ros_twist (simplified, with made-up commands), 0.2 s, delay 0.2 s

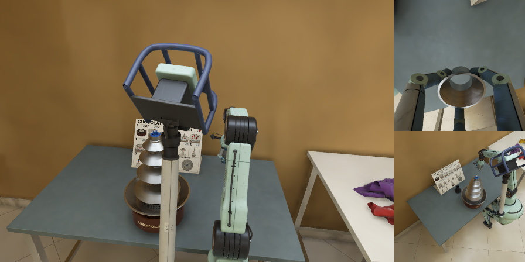R 470 5 197, 3 -2 -100, 67 -74 3, 42, tips 0 -25 146, 26 15 146, -26 15 146. Base. Camera -596 84 913, 88 7 -47, 10 -99 4

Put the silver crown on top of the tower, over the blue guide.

twist: {linear: {x: 0.000, y: 0.000, z: 0.000}, angular: {x: 0.00, y: 0.00, z: 0.00}}
gripper: {position: 0.027}
thumb: {thumb_x: 0.000, thumb_y: 0.000, thumb_z: 0.000}
index: {index_x: 0.000, index_y: 0.000, index_z: 0.000}
middle: {middle_x: 0.000, middle_y: 0.000, middle_z: 0.000}
cmd_vel: {linear: {x: -0.015, y: 0.097}, angular: {z: 0.00}}
